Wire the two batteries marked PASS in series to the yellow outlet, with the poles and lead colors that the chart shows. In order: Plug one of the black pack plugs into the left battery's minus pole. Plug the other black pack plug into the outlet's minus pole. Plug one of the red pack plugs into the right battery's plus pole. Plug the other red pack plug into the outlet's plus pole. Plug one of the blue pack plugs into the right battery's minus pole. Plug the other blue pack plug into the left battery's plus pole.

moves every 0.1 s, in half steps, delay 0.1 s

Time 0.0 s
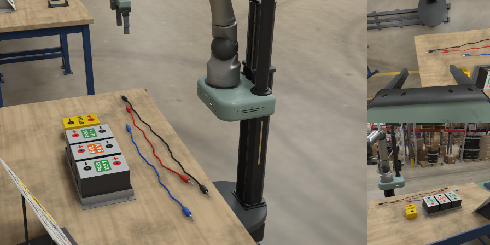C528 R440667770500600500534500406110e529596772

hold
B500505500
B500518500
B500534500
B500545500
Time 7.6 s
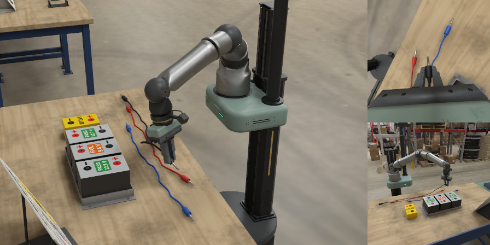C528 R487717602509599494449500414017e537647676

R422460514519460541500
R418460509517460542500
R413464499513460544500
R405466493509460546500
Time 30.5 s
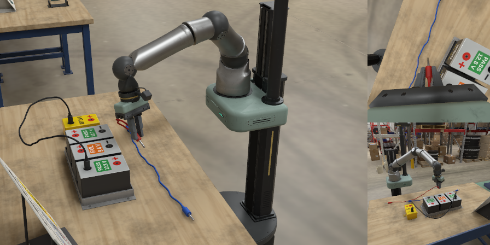C528 R458709628507600494438500422016e526638684

R371460545535482549500
R366470546535482552500
R364484545536482554500
R368498543533482555500e492556475
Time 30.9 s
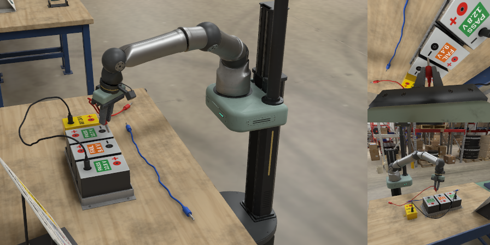C528 R429702638469593518449500414016e520648681

R391512533526484547500
R418522522520486536500
R449524513511490522500
R477524507504496511500
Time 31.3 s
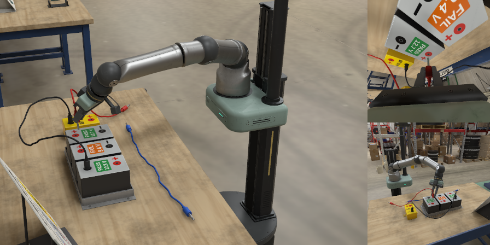C528 R410706643444578527457500410016e519657677

R492516504
R497508500502500501500
R499502502
hold
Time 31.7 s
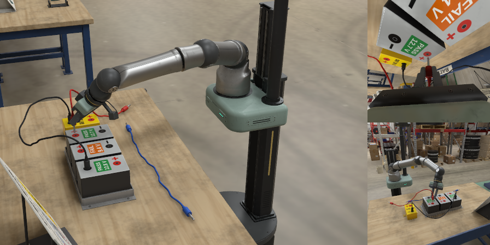C528 R409708644442577528457500410016e519658676

hold
R500508500
R502516501
R502520501
R500520500
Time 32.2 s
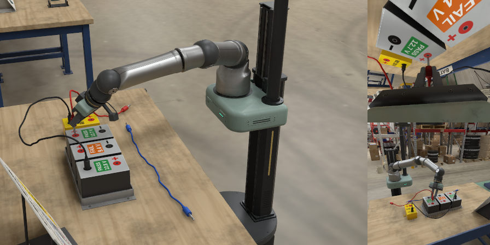C528 R409710644442577528457500410016e520659676

R500528500
R500536500
R500536500
R497538500
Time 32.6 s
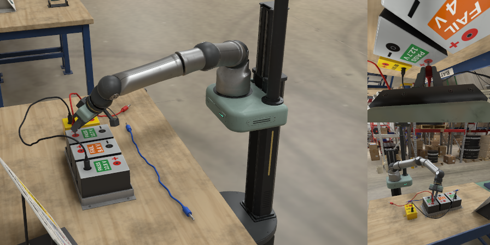C528 R410715644442576528457500410016e520661675

R497538500
R497528500
R497512500
R497502500
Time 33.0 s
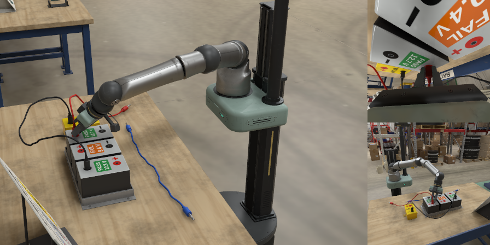C528 R410718643441576528457500410016e520663674

R497498500
R497494500
hold
hold
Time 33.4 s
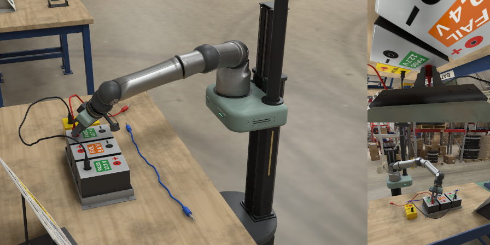C528 R409718644442577528457500410016e520662675

R500500500
hold
hold
hold
R500500500500500500520
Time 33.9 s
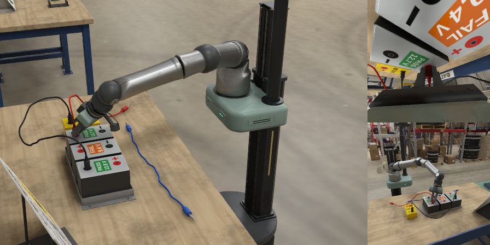C528 R410718644442577528457500410016e520662675

hold
hold
hold
R504494498
R512478494
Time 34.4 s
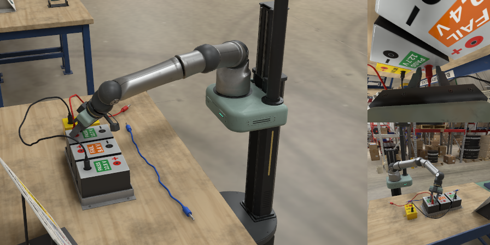C528 R410718644442577528457500410036e520662675

R525466494498496496500
R546464504494486488500
R559472522490474477500
R565484540489464466500
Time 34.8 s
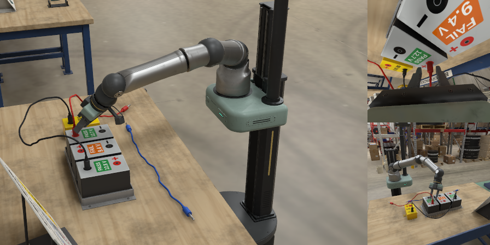C528 R417711644445581521464500407036e528648678

R560498556490460458500
R554506567492458455500
R548510574498458455500
R540512581501458454500
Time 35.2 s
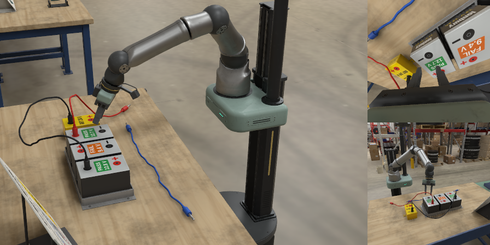C528 R430711657469595502494500400036e525626695

R531516589504458454500e447472560
R523518598506458454500e442492546
R517520603511458455500
R509522610515458456500
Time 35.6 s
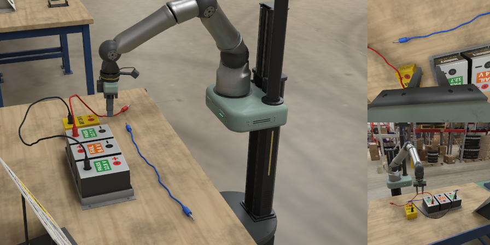C528 R437714677502600501527500404036e513622706

R505526615518458458500
R503528618521458461500
R503528618524458460500
R500528615527458463500e453548495
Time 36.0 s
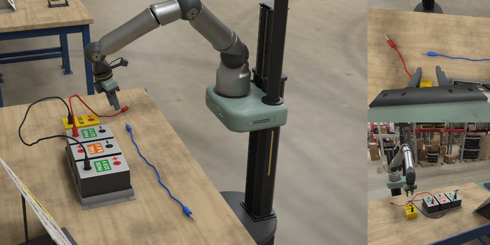C528 R438720702529594520557500418036e500629710

R501530614532458467500
R503530611534458471500
R503532602533460475500
R505532583529466480500
